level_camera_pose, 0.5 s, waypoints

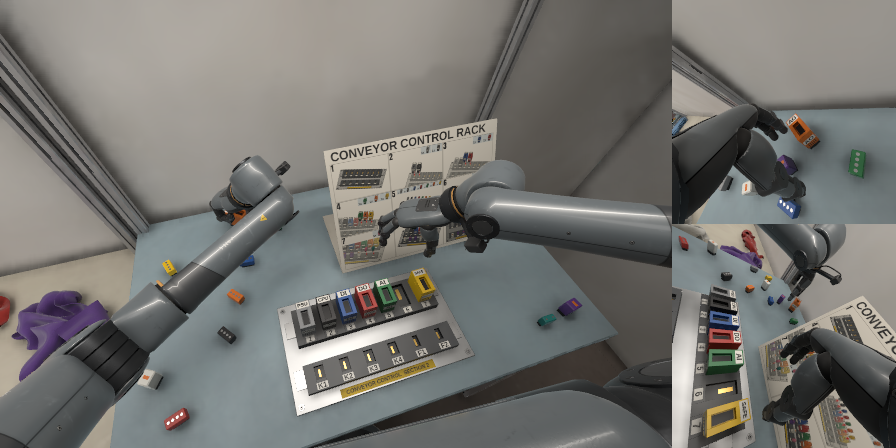R 149 532 364, 0 100 0, -91 0 41, 76, tips 17 0 123, 28 93 125, 6 93 125, -13 40 67. L -231 580 469, 0 100 -1, 88 -1 -47, 76, tips 17 0 123, 28 -93 125, 6 -93 125, -13 -40 66. Base. Camera 1551, 0 79 62, 100 0 0
R537633341500600500409500541076t500500500i500500500m500500500r500500500 L442645367500600499588499453076t500500500i500500500m500500500r500500500 B500500500

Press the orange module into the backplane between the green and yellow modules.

L434646380500600500592500461076i500499500
